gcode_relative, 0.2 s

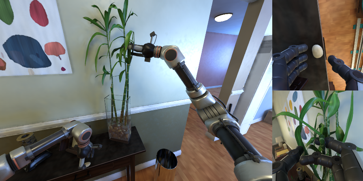R 706 -153 1468, 59 79 14, 80 -58 -10, 0, tips 0 -40 146, 23 3 137, 0 -23 113, -23 4 137. L 606 165 805, 6 9 -99, -98 20 -4, 44, tips 0 32 145, 23 -30 147, 0 -30 147, -23 -30 147. Base. Head -16 19. Camera 140 -27 1409, 91 -26 -33, -28 -96 0

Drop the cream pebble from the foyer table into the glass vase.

T1 G91 G1 X2.3 Y2.2 Z-20.8 A-0.6 B0.0 C0.0 S8.8
T1 M100 (thumb) 0.0 -0.8 1.1
T2 G91 G1 X0.1 Y-0.1 Z-2.1 A0.0 B0.0 C0.0 S44.1
